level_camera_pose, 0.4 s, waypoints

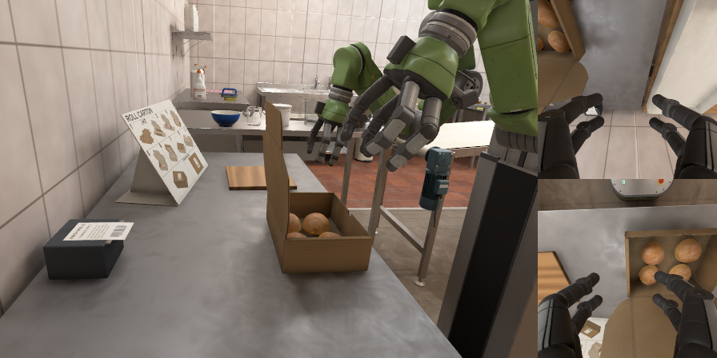R 153 232 900, -22 97 -4, 13 -1 -99, 76, tips 18 -46 147, 18 46 147, -18 45 147, -18 -46 147. L 139 102 446, -49 87 -7, 13 0 -99, 66, tips 19 41 143, 18 -41 143, -18 -41 143, -18 41 143. Base. Camera 404, 2 33 95, 100 -5 0
R538558475478597496513499401076t500500500i500500500m500500500r500500500 L535526362451587493513500401066t500500500i500500500m500500500r500500500 B500500500

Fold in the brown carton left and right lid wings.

R536557476476597498520502402069t500505496i500495495m500495494r500506495 L534527365452588494507497400059t500496495i500506492m500506493r500495493
